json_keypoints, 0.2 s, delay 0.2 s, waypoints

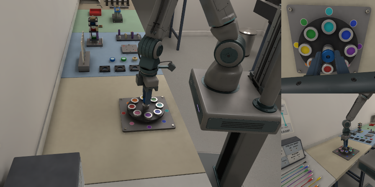R 385 125 927, 0 0 -100, -28 96 0, 27. Base. Camera 415 880 1490, 0 -81 -58, -100 -3 5
{"arm": {"points": [385.5, 124.9, 1046.8, 391.9, 102.4, 926.8, 378.5, 147.6, 926.9]}, "base": [0.0, 0.0, 0.000]}

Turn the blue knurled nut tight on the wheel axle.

{"arm": {"points": [384.8, 124.4, 1046.8, 379.2, 116.3, 926.8, 390.1, 133.3, 926.8]}, "base": [-0.3, 0.0, 0.000]}
